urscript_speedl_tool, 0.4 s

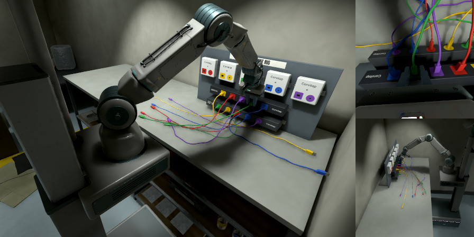R 398 412 880, 29 91 30, -72 0 69, 26. Base. Camera 551, 1 51 86, 100 -2 0

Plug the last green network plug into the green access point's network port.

speedl(in_tool([0.084, 0.108, -0.079, -0.18, 0.00, -0.40]), a=5)
rq_move(195)
set_base([-0.001, 0.000, -0.001])
